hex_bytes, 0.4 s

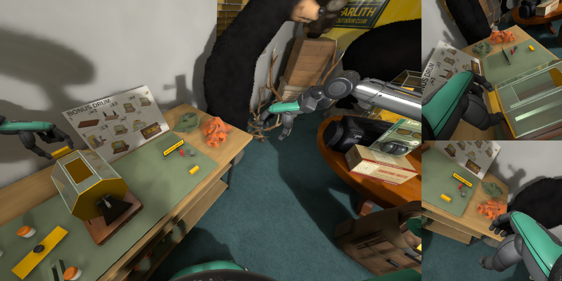R 221 316 392, 0 100 0, -64 0 77, 57, tips 15 10 125, 21 83 125, 4 83 125, -13 83 121, -27 86 109. L -526 361 338, 23 96 -15, -58 1 -81, 28, tips 15 -17 124, 18 -76 126, 6 -45 63, -10 -43 56, -22 -42 51. Base. Head -9 40. Camera 604, 0 68 74, 100 -1 0

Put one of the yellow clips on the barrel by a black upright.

80080080080080080067C80080080080080080080080080080080080080080080073288D9957DC804864DE3817801801800800800800800800800800800800800800800800800800800
